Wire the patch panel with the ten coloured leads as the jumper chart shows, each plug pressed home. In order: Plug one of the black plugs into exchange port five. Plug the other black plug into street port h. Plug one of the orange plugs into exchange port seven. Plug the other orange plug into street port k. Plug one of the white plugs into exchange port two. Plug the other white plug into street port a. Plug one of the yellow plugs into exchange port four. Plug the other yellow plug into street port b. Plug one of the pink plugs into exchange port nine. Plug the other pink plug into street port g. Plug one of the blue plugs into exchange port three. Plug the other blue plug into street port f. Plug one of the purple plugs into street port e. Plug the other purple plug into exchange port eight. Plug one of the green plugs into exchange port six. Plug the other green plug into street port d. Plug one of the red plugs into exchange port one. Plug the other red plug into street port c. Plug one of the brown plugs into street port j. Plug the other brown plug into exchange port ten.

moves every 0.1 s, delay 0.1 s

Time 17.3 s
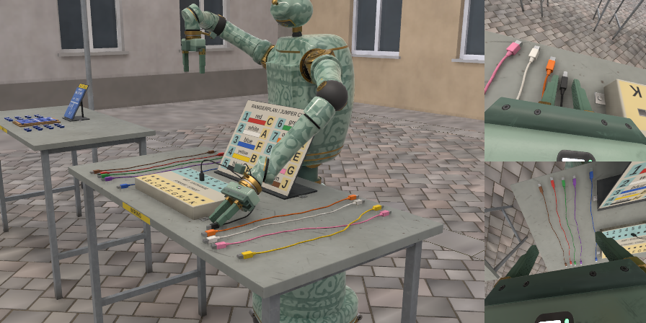C514 R450543793500600500561500421110e471496861 L479631601432555451441500581027e565548640

L501503500499500500473
hold
hold
hold
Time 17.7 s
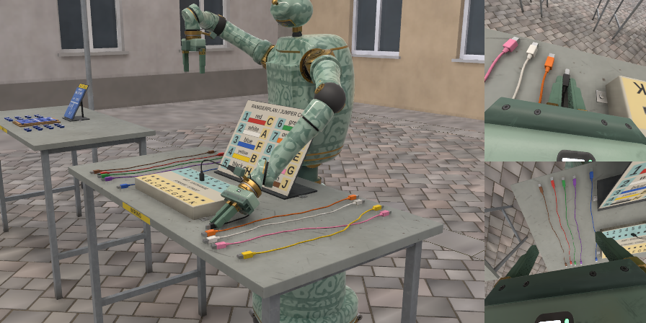C514 R450543793500600500561500421110e471496861 L479632602432554450441500581012e565549640

L501497499
L498475503
L495451508501499500500
L493445513503499500500
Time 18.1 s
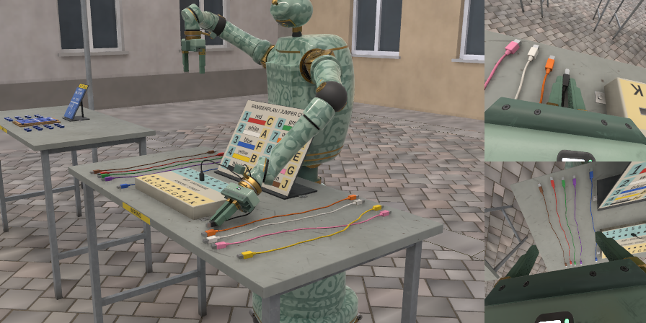C514 R450543792500600500561500421110e471496861 L478624603433554450440500580012e569543639

L492451516507498501500
L492466516517494501500
L493481516526491502500
L492487518530489502500
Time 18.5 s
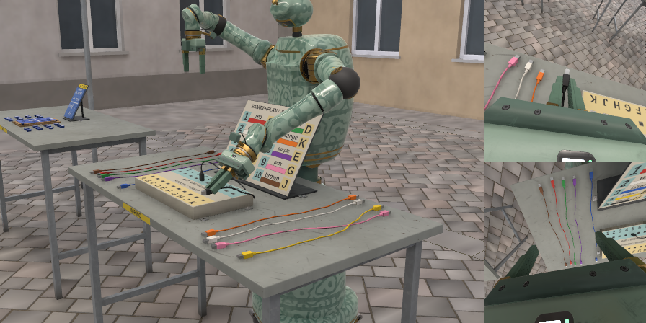C514 R450543793500600500561500421110e471496861 L475606609435562457435484575012e575536639

L492488520531487501500
L492490522530486499500
L491492523530486498500
L490492524530485497500e485493500
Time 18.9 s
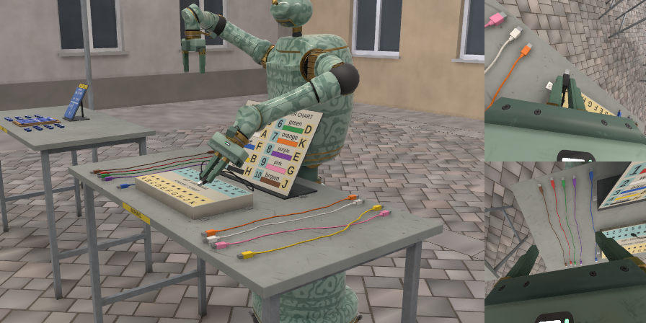C514 R450542793500600500561500421110e471496861 L471601618440577477424455546012e571534638

L490493526529484496500e482492500
L491494526529484494500
L491495525528484493500
L491497524527483492500
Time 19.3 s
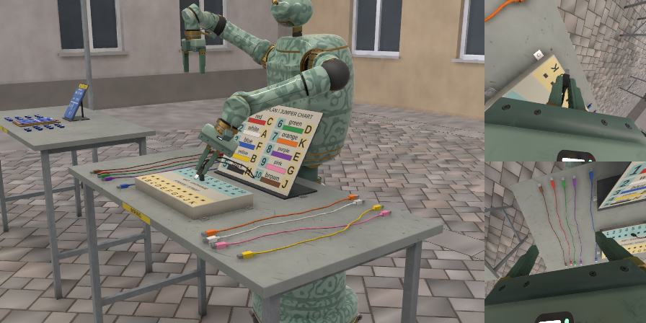C514 R450543793500600500561500421110e471496861 L466598630450586504414450499012e563531639

L492500523527483490500
L493503521526484489500
L494506520525483488500
L495508518525483486500
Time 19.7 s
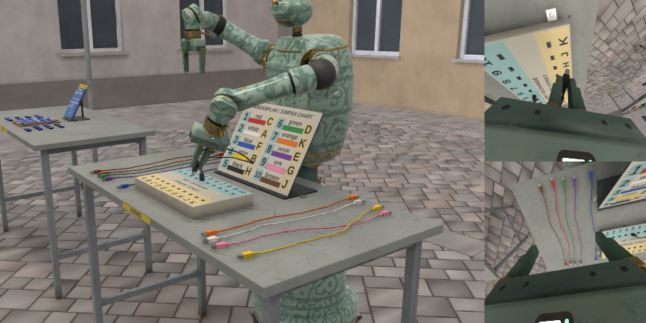C514 R450542793500600500561500421110e471496861 L463599638459588525412469464012e553532640

L495513517523484486500
L493526517515489490500e477520508
L492537516508495495500e483529509
L495527510503498498500e490522506
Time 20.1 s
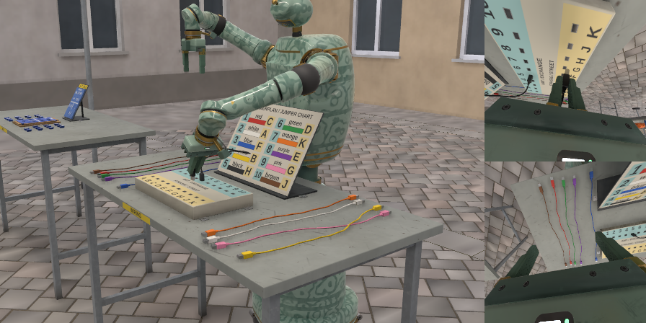C514 R450542793500600500561500421110e471495861 L459610647468584544419499442012e542540644

L498510503e498510502
hold
hold
hold
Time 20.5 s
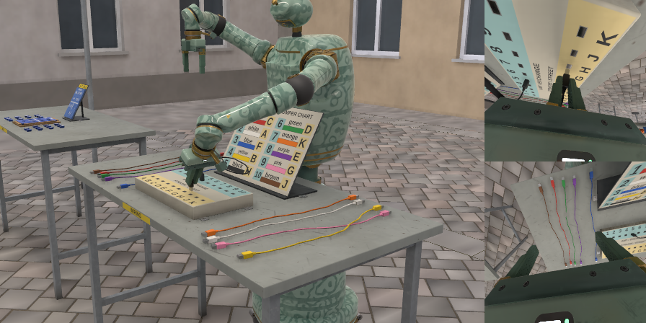C514 R450542793500600500561500421110e471496861 L459613647468584544419500441012e542543644

hold
hold
hold
hold
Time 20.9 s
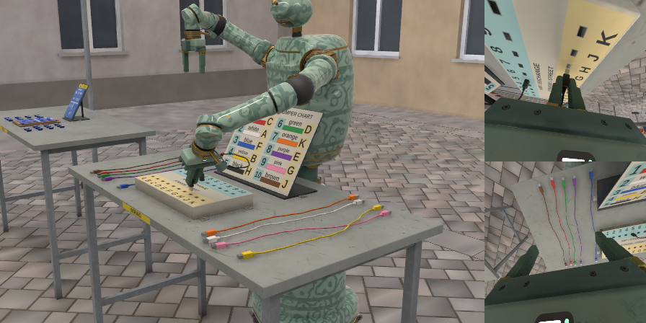C514 R450543793500600500561500421110e471496861 L459613647468584544419500441012e542543644

L500502499501500500500
L499505498502499500500
L500506499
L500504500e499508501
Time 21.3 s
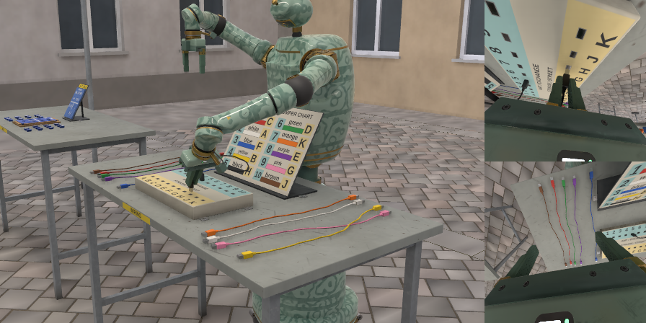C514 R450543793500600500561500421110e471496861 L459615647468583545420501440012e541545645

L500506500e499510502
L501509500500500500500e497509502
L501507500
hold
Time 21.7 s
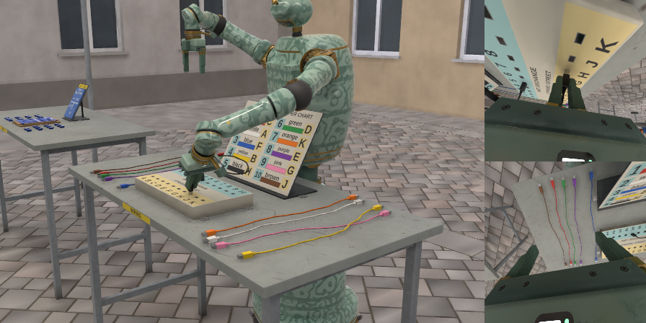C514 R450543793500600500561500421110e471496861 L458617647467583545420501441012e541548646

hold
hold
L500509502
L500515503
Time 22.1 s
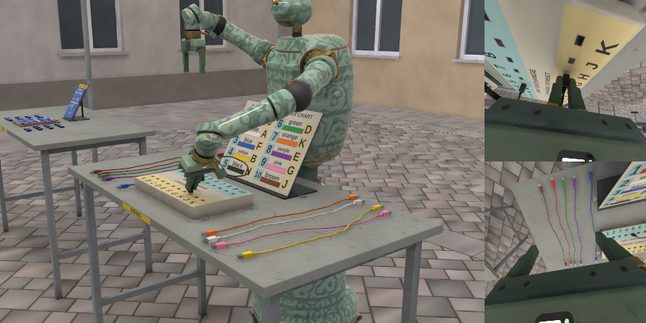C514 R450543793500600500561500421110e471496861 L458618647467583545420500440012e540548646

L500514503e497511504
L500511503e498510503
hold
hold
